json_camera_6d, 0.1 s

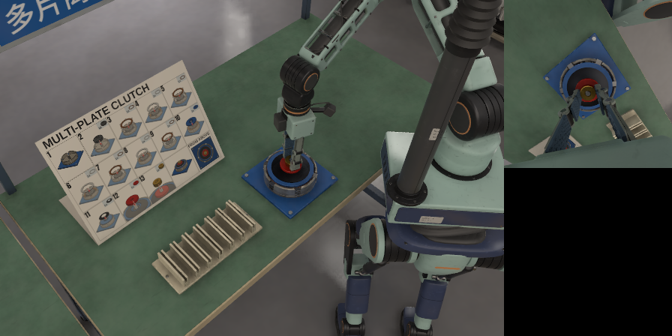R 104 -28 1357, 0 63 78, 35 73 -59, 33. Base. Camera 1130, 0 -63 -78
{"arm": {"position": [0.104, -0.028, 1.357], "rotation": [0.935, -0.273, 0.227, 0.355, 0.726, -0.590], "gripper": 0.033}, "base": [0.000, 0.000, 0.000]}

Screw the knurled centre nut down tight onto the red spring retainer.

{"arm": {"position": [0.104, -0.028, 1.357], "rotation": [0.997, -0.058, 0.053, 0.079, 0.773, -0.629], "gripper": 0.020}, "base": [0.000, 0.000, 0.000]}
